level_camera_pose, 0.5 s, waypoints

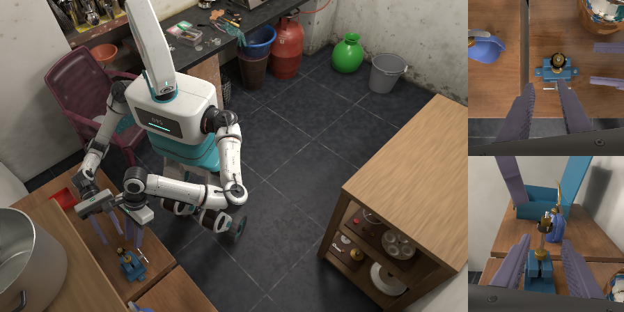R -478 1035 473, 55 23 -80, -82 0 -57, 46. L -384 988 438, -25 93 -29, -76 0 65, 34. Base. Camera 2040, -4 79 62, 100 5 0
R380759368555523420418500443046 L404747360475593471424500565034 B500500500

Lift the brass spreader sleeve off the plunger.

R380759368556523420418500443046 L391746355474592470424500565034
